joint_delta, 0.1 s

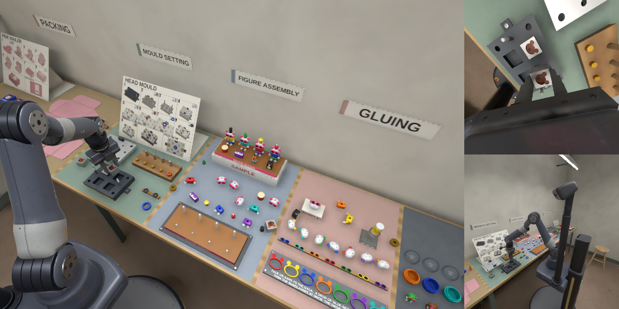R joints -29 40 88 0 53 -47, 458 222 893, -1 0 -100, 97 -24 -1, 36. Torso joints 491. Base. Camera 48 -525 1736, 61 29 -74, 43 -90 0

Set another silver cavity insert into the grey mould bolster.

R506524511492464394464
